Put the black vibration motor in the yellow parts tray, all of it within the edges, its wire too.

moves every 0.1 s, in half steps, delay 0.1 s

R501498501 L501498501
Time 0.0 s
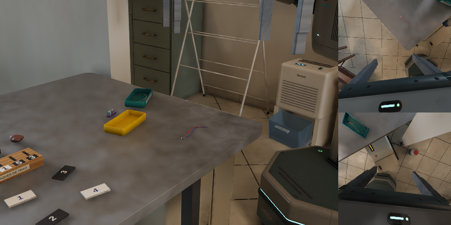C523 R500560585500600500474500596128e539505660 L559545450500600500474500596128e641491435

L496500507500498500500
L486504514499494501487
L467514527499488504500
L448526541497482508488
L426538556496476510500
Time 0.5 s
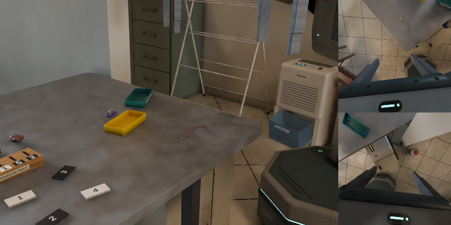C523 R500560585500600500474500596128e538505660 L556546452499600500471500596115e639491435

L409544568496470513487e424492537
R501498504 L399550575494466514500e412490548
L395550576494464514488
L394550578491464514500
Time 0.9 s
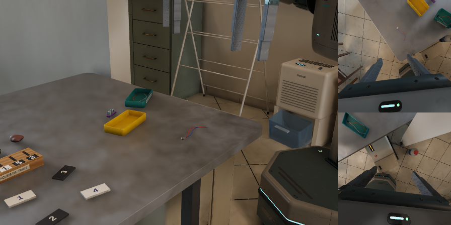C523 R500560585500600500474500596128e539505660 L539555464493600496453500588078e624490443

R501498501 L395550576491464514487
L395552576491464514500
L397552575491464514488e392508585
L397552575490464513500e394512595
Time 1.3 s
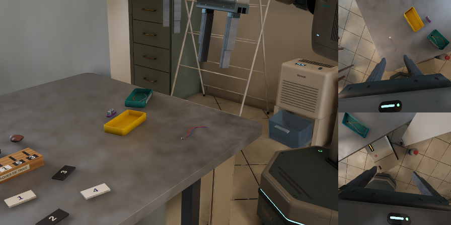C523 R500560585500600500474500596128e539505660 L523563475488599489437501578065e611490452

L397550575490464513487e392518604
L397550575489464511500
L397550575489464511488
L398550573487464510500
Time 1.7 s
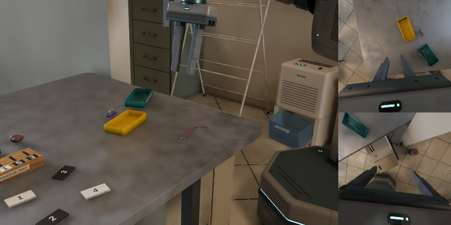C523 R500560585500600500474500596128e539505660 L505572487486597481421501562040e593492469

L399552572487464510488
L404552571486466508500
L409554565487470507500
L425554555490478507500
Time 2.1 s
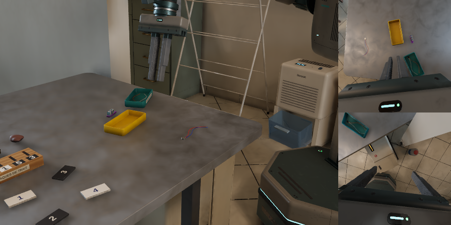C523 R500560585500600500474500596128e539505660 L487581500487595471410501543016e576503492

L441554542493484507500
L462544527
L479532516497496503500
L492518506
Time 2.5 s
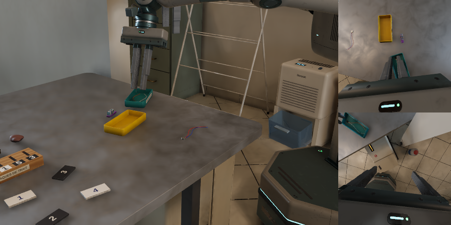C523 R500561585500600500474500596128e539505660 L475592509488593465405500533016e566520515

L499508501
hold
hold
hold
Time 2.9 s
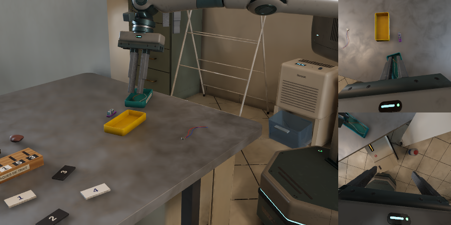C523 R500560585500600500474500596128e539505660 L474594510488593465405500532016e566522517

L504498499
hold
L504504499
L506508497
L506512497
L506512494
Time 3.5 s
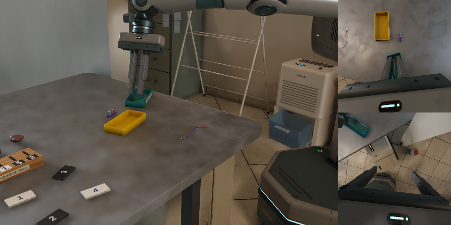C523 R500560585500600500474500596128e539505660 L474595509488593465405500533016e566523516

L506512497
L506512497
L504512499
L504512499
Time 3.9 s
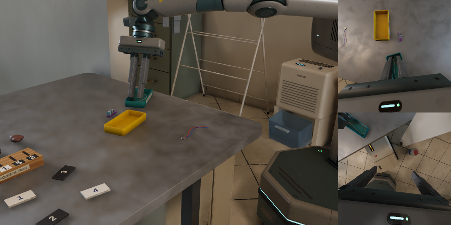C523 R500560585500600500474500596128e539505660 L474598509488593465405500532016e566524516

L504510499
L504510499
L504508499
L504508499
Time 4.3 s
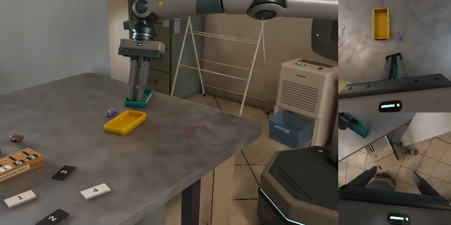C523 R500560585500600500474500596128e539505660 L474599509488593465405500532016e565525516

L506506500
L506506500
L504504499
L504504499
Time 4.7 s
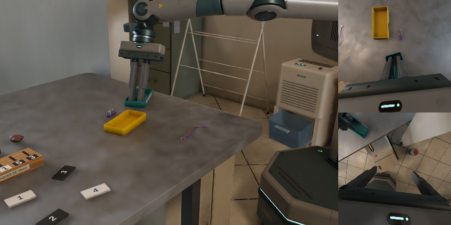C523 R500560585500600500474500596128e539505660 L474601509488593465405500532016e565526516

L504498499
hold
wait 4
L504498499500500500494
hold
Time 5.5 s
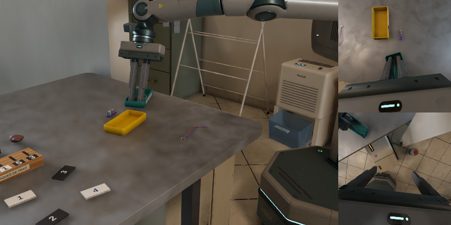C523 R500561585500600500474500596128e539505660 L474601509488593465405500532016e565526516

L504500499500500500497
hold
L504498499499500501497
hold
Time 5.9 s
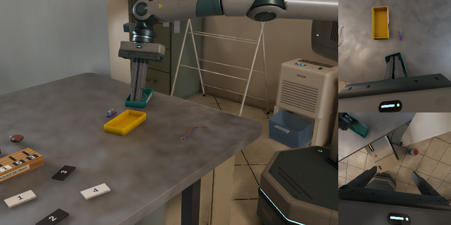C523 R500560585500600500474500596128e539505660 L474601509488593465405500532004e565527516

hold
hold
hold
hold
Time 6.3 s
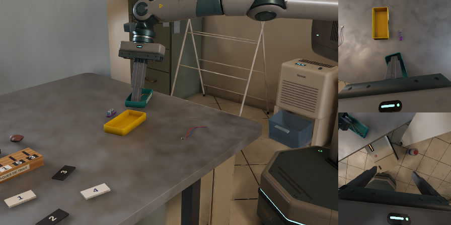C523 R500560585500600500474500596128e539505660 L474601509488592464405500532000e565526516

L506498500
L506492500
L504478501
L506454503
